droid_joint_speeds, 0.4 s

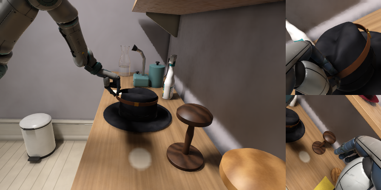R joints 151 20 90 88 -25 -95 65, 351 101 1293, 0 0 -100, 76 65 0, 93, tips 15 -10 122, 21 103 119, 4 105 123, -13 105 119, -28 101 98. L joints 140 7 -70 127 -86 68 52, 334 558 926, 23 -5 -97, -80 -58 -16, 0, tips 16 -46 119, 17 -59 121, 5 -30 74, -8 -26 68, -19 -29 65. Torso joints 753. Camera 634 -116 1249, -21 89 -40, 96 27 8

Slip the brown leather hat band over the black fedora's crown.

[0.00, 0.00, 0.00, 0.00, 0.00, 0.00, 0.00, 0.00, 0.000, 0.000, 0.000, 0.000, 0.000, 0.000, 0.000, 0.000, 0.000, 0.000, 0.000, 0.000, 0.000, 0.000, 0.000, -0.15, 0.24, 0.19, -0.04, 0.29, 0.01, -0.30, 1.00, 0.000, 0.000, 0.000, 0.000, 0.000, 0.000, 0.000, 0.000, 0.000, 0.000, 0.000, 0.000, 0.000, 0.000, 0.000, 0.000]
